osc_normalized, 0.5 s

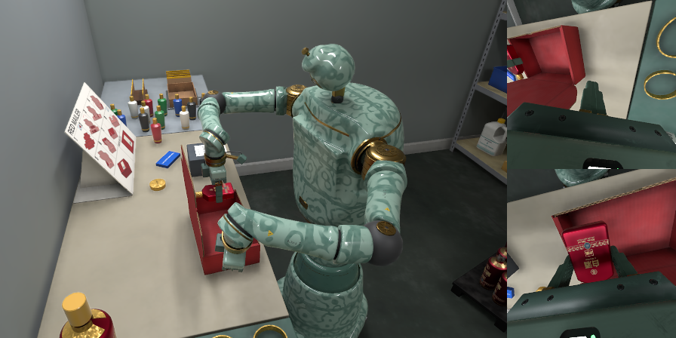R 450 -73 123, 1 -1 -100, 13 99 -1, 65. L 522 268 176, -4 -42 -91, 43 81 -40, 0. Base. Camera 731 879 875, -33 -76 -56, -92 39 1

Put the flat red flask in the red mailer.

[0.113, 0.735, 0.000, -0.001, 0.004, 0.026, -0.09, 0.000, 0.000, 0.000, 0.000, 0.000, 0.000, 1.00, 0.000, 0.000, 0.000]
